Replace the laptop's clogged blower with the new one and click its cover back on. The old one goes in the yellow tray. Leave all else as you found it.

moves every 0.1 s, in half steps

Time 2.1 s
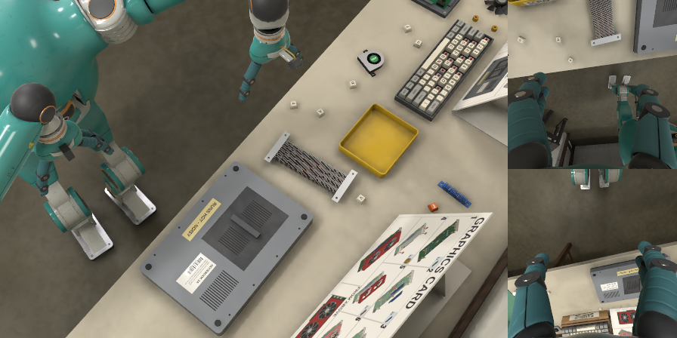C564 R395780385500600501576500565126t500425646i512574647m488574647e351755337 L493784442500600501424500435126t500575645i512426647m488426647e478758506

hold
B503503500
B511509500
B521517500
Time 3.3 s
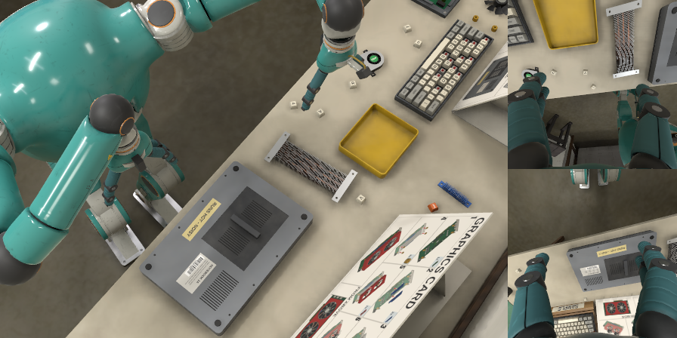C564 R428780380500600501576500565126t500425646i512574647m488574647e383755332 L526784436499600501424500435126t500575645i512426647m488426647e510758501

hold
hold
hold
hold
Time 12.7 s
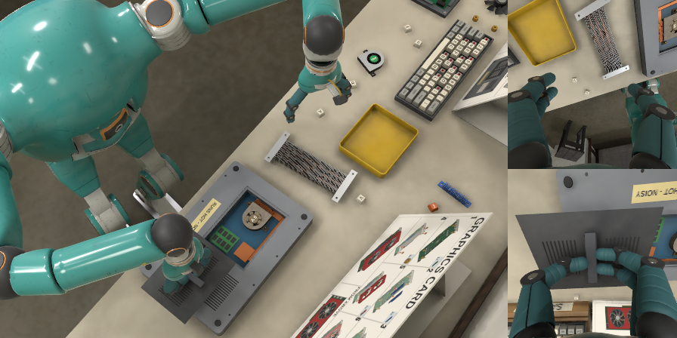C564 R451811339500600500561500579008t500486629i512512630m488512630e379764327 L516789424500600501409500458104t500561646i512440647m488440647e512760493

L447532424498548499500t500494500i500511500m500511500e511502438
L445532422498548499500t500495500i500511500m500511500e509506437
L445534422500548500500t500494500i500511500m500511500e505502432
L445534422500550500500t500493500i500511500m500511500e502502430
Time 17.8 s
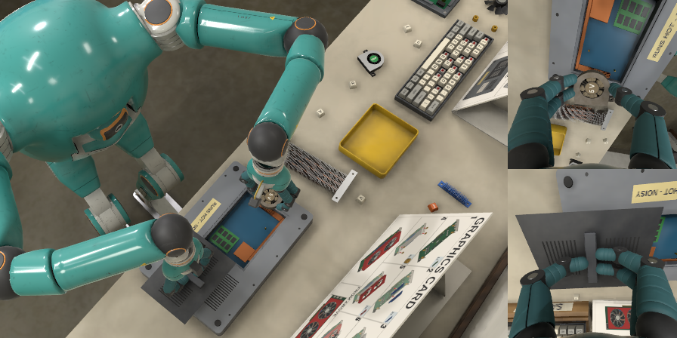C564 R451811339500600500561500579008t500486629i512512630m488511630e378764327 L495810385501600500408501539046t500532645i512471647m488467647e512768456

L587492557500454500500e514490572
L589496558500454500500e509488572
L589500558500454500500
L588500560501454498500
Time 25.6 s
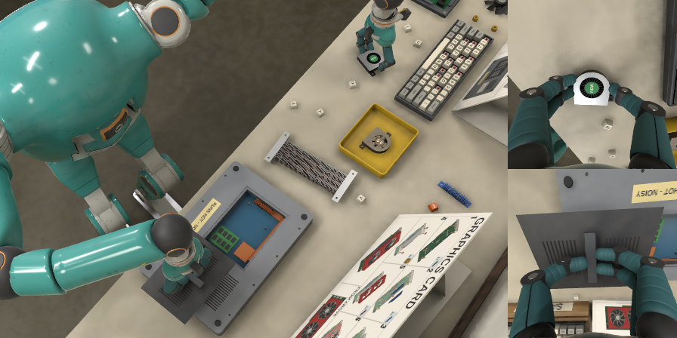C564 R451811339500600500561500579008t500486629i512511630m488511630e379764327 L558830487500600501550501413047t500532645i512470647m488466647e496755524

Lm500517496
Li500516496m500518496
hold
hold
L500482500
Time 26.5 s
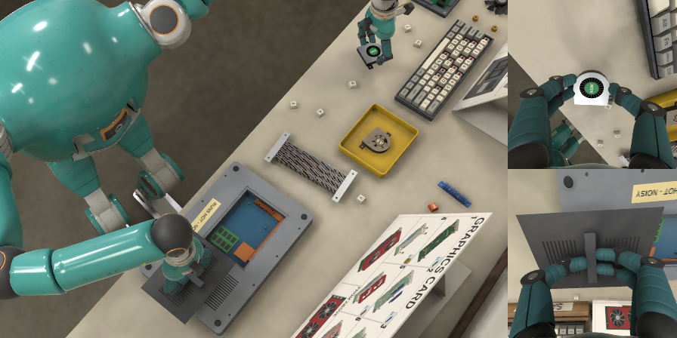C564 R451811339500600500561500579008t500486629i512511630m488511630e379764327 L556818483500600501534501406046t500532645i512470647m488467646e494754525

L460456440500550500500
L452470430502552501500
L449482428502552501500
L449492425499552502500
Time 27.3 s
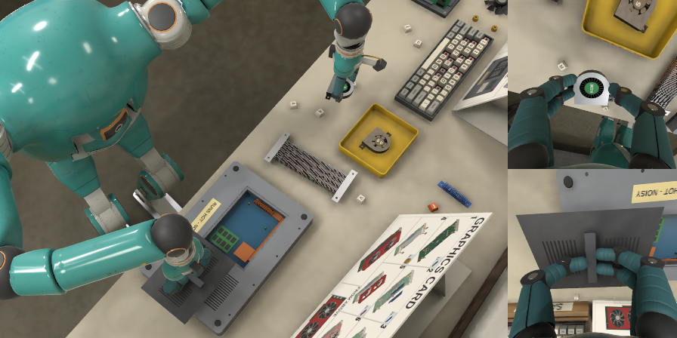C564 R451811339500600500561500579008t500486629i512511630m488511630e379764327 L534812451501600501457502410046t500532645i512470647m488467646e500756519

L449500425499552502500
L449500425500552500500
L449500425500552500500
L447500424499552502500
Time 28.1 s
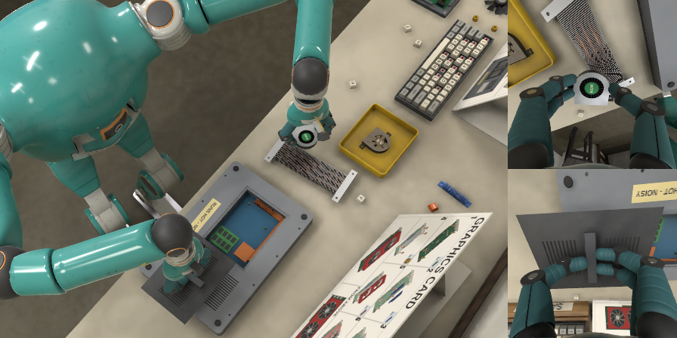C564 R451811339500600500561500579008t500486629i512511630m488511630e379763327 L511812418501600501405501468046t500532645i512470647m488467646e512763494

L449500425497552500500
L449500425498552499500
L447498424500552500500
L446500425500552500500
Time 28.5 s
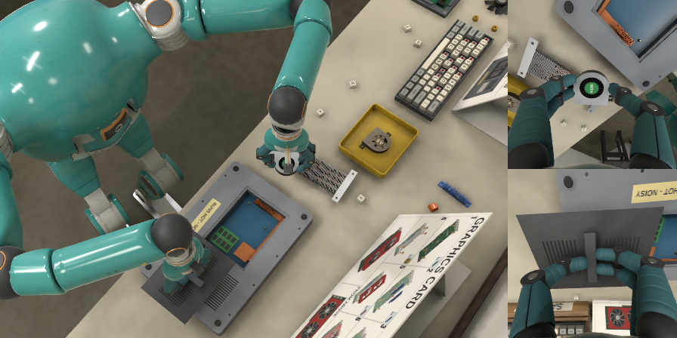C564 R451811339500600500561500579008t500486629i512511630m488511630e379764327 L500812402501600500400501507046t500532645i512470647m488467646e515766476

L449502425498552499500
L449504425498552499500e489506414
L447508426500550500500e485506417
L451512432499548502500e481510421
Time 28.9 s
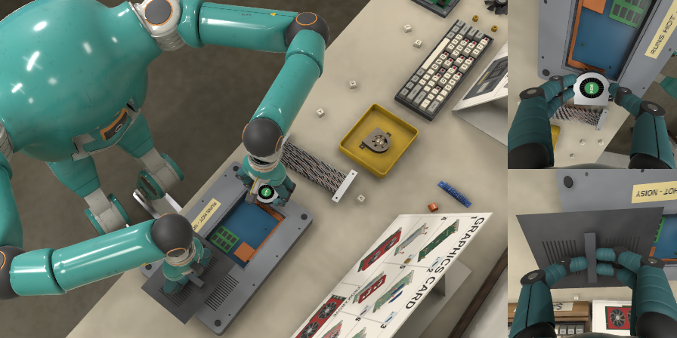C564 R451811339500600500561500579008t500486629i512511630m488511630e379764327 L489813385501600500410501545046t500532645i512470647m488467646e513768457

L460520440499544502500e482514434
L472528460498532499500
L485532479498520499500
L496520492
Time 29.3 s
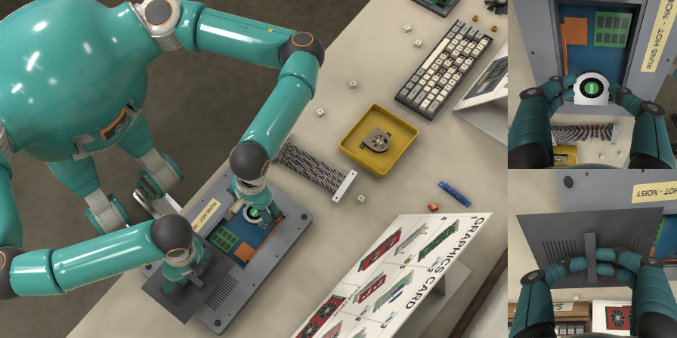C564 R451811339500600500561500579008t500486629i512511630m488511630e379764327 L484819377501600499422501563046t500532645i512470647m488467646e510772447

L498508499
L500502500500500500500
L500500500
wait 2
L497510500503500500500
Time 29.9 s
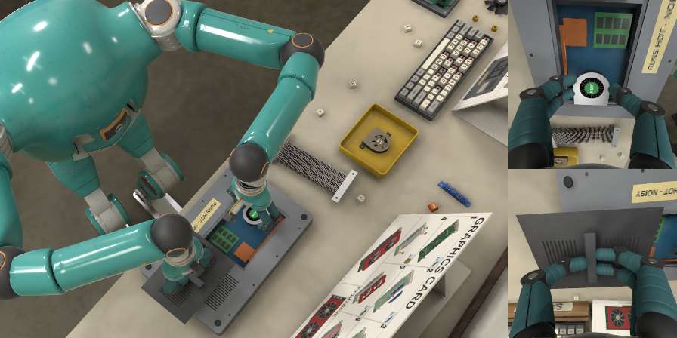C564 R451811339500600500561500579008t500486629i512511630m488511630e379764327 L483819377501600499422501563046t500532645i512470647m488467646e510772447

L497518500
L497520500503500500500
L499516502
L500514500
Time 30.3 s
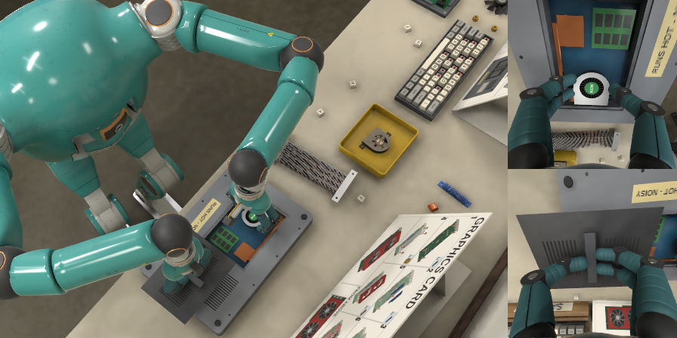C564 R451811339500600500561500579008t500486629i512511630m488511630e379764327 L483824378501600501422500563046t500532645i512470647m488467646e510774446

L500512500
L500512500
L500512500
L500510500
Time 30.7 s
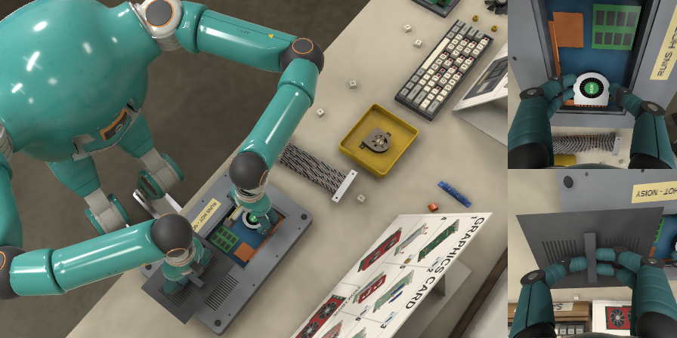C564 R451811339500600500561500579008t500486629i512511630m488511630e379764327 L483826378501600501422500563046t500532645i512470647m488467646e510776446

L500508500
L500508500
L500506500
L500506500
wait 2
L500502500t500490498i500508499m500509499
L499500502t500499500i500501500m500501500
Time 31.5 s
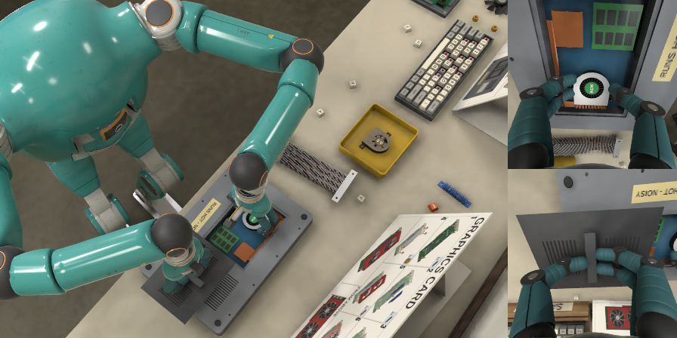C564 R451811339500600500561500579008t500486629i512511630m488511630e379764327 L483827378501600501422500563047t500532645i512470647m488467647e510776446

L499498502t500502500i500499500m500499500
L500496500t500502500i500497500m500497500
L500484500t500503500i500496500m500496500
L500466500t500505500i500493500m500495500
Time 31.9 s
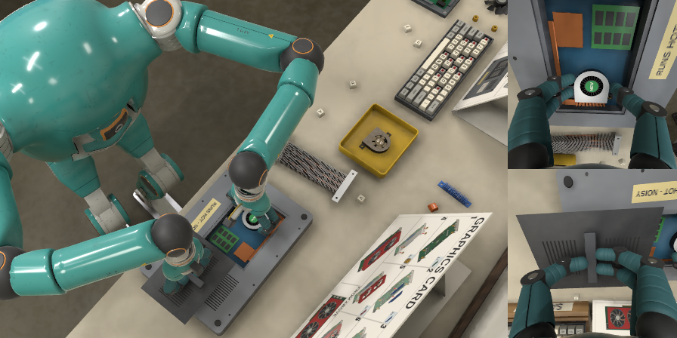C564 R451811339500600500561500579008t500486629i512511630m488511630e379764327 L483825378501600501422500563053t500535645i512467647m488463647e510776446

L504450505i500495500m500497500
L510444517m500499500
L525452541m500501500
L537464565e520474567
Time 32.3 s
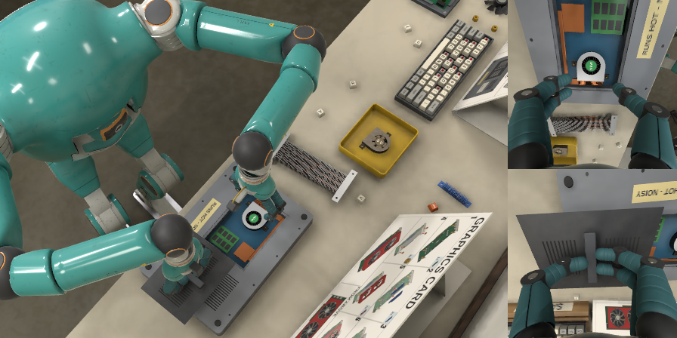C564 R451811339500600500561500579008t500486629i512511630m488511630e378764327 L487814384501600501422500563060t500539645i512463647m488461647e511771450

Re497494500 L545472578
L548472580
L549474581
L549476581
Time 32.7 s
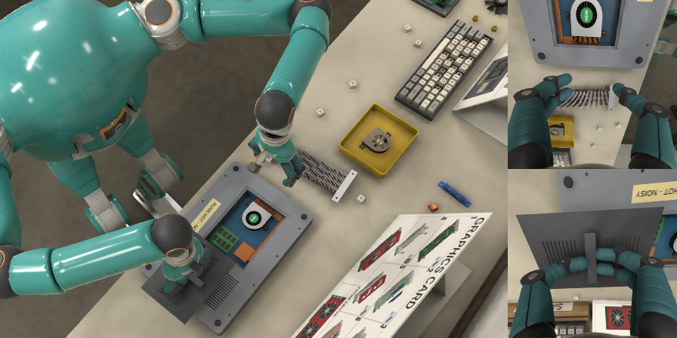C564 R451811339500600500561500579008t500486629i512511630m488511630e378763327 L497808402501600501422500563060t500539645i512463647m488462647e515766469

L548474580501500498500
L545476578
L541478570
L538480560
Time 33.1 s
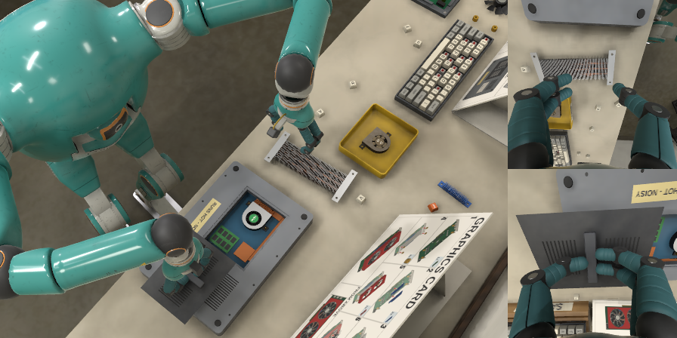C564 R451811339500600500561500579008t500486629i512511630m488511630e378763327 L506803418501600501422501563060t500539645i512463647m488462647e513763488

L530484550
L523488537
L513494520
L504498505
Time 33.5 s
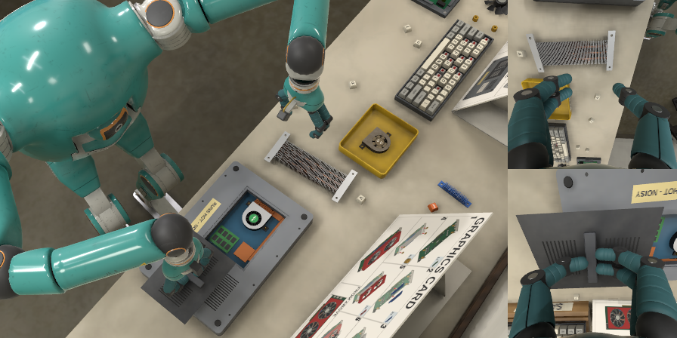C564 R451811339500600500561500579008t500486629i512511630m488511630e378763327 L510801424501600501422500563060t500539645i512463647m488462647e511761496

hold
hold
R510502513
R523504527
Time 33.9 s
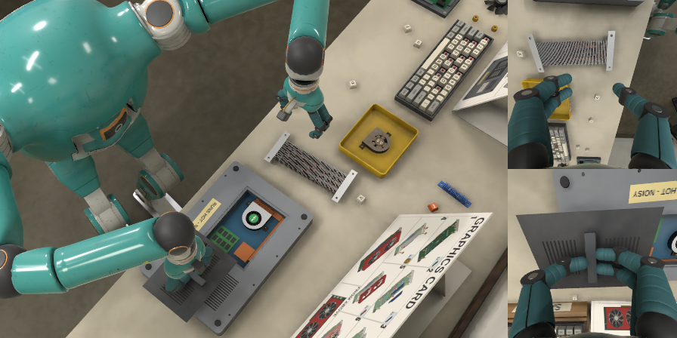C564 R452812341500600500561500579008t500486629i512511630m488511630e379763328 L510800424501600501422500563060t500539645i512463647m488462647e511761496

R534504538
R542506548
R550508560
R557508567e562500541
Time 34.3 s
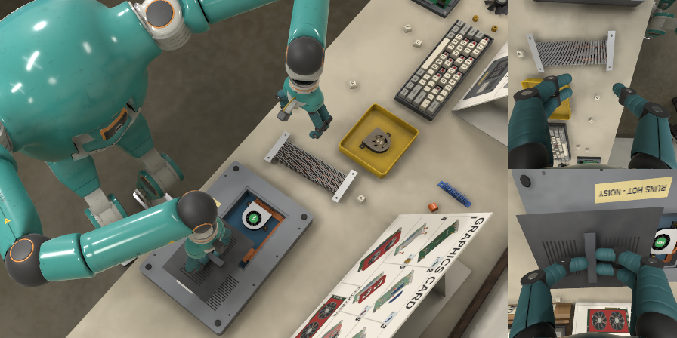C564 R462813352499600500561500579008t500486629i512511630m488511630e389764333 L510800424501600501422500563060t500539645i512463647m488462647e511761496

R562510571e568494550
R561512570
R555514563
R546516552
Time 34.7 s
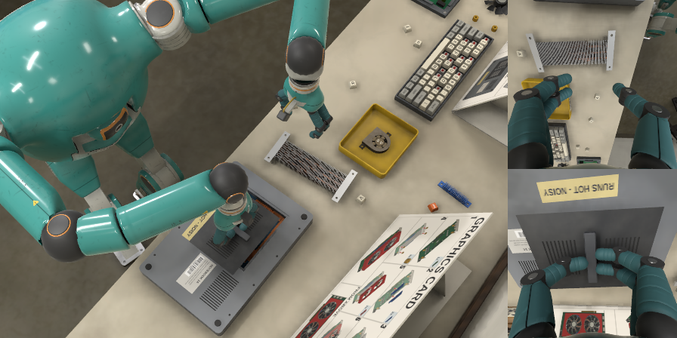C564 R475816367499600500561500579008t500486629i512511630m488511630e403764344 L510800424501600501422500563060t500539645i512463647m488462647e512761496

R533522537
R519526521498500499500
R508520509
hold
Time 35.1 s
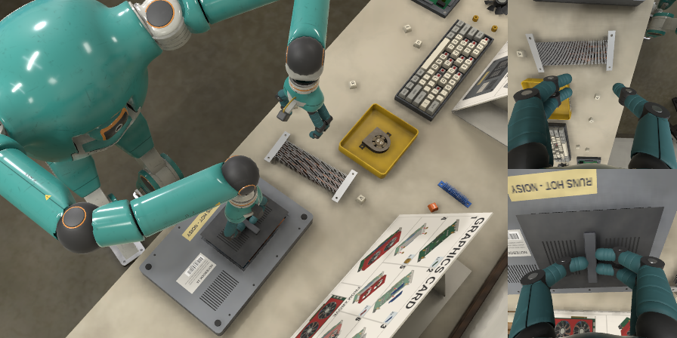C564 R479820371499600500562501579008t500486629i512511630m488511630e408767349 L510801424501600501422500563060t500539645i512463647m488462647e511761496

hold
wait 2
R500506500501500498500
R500514500501500496500
R501516498
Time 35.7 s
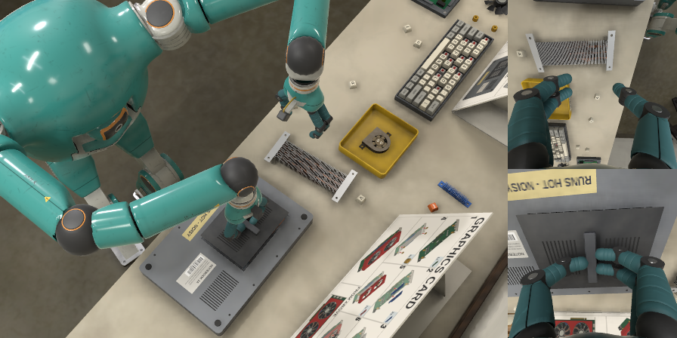C564 R479822371501600500562499579008t500486629i512511630m488511630e407768348 L510801424501600501422500563060t500539645i512463647m488462647e511761496

R501512498
R500510500
R499512502
R500512500
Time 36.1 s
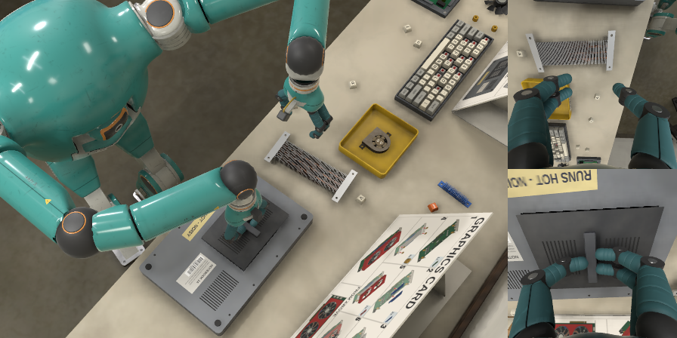C564 R479825371502600500562499579008t500486629i512511630m488511630e407769348 L510801424501600501422500563060t500539645i512463647m488462647e511761496

R500510500
R500510500
R500508500
R500506500
